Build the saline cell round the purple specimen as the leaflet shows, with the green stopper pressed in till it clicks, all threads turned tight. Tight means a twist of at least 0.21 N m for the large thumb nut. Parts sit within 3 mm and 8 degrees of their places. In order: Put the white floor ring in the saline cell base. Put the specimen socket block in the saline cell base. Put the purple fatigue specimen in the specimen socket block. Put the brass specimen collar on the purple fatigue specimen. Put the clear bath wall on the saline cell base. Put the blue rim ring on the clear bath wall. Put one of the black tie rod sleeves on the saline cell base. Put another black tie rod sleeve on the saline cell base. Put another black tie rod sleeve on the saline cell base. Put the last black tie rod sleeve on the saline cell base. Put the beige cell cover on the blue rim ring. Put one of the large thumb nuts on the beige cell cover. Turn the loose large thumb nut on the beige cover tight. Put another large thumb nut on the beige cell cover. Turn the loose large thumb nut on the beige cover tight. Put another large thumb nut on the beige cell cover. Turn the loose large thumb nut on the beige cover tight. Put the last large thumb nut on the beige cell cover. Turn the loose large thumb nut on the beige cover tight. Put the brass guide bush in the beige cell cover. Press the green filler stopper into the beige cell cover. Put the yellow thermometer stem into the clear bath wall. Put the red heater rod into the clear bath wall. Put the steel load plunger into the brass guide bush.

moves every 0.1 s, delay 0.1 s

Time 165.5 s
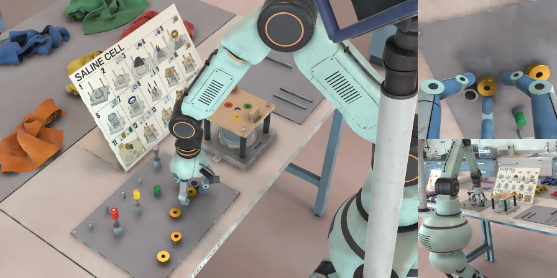C545 R485773478500600500403500477040t500473647i524514646m476514647e534639468

Rt500505500i496498500m505497500
Rt500505500i496498500m505497500
Rt500505500i496498500m505497500
Rt500501500i496498500m502499500
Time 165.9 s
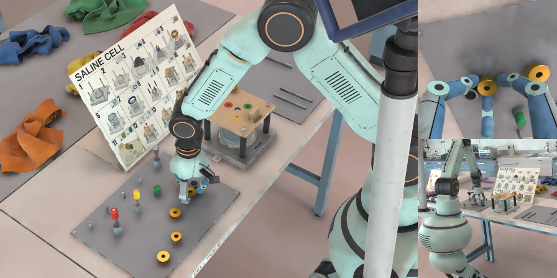C545 R485773478500600500403500477028t500478647i520512646m481511647e534639468

Rt500501499i500499500m502499499
R500500500t500505498i495497498m507496497
Rt500510496i490494495m512493494
R500498500t500513495i486492493m515491492
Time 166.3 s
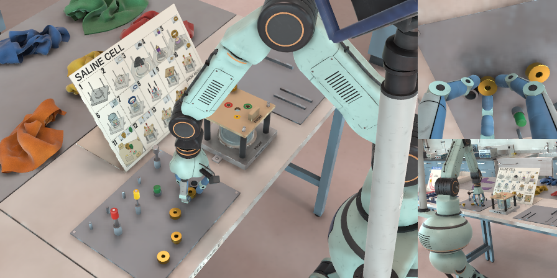C545 R485773478500600500403500477026t500480647i519511646m483511647e534639468

R500491500t500510496i489494494m512492494
R501483501500499500500t500508497i491495496m509493496
R504475503500496500500
R508470507500492500500
